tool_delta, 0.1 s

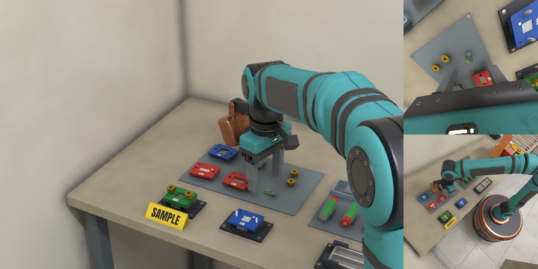R 102 769 1093, -1 100 0, -73 0 -68, 66. Camera 806, -2 51 86, 100 4 0

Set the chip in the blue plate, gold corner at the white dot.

R500500506500500500460
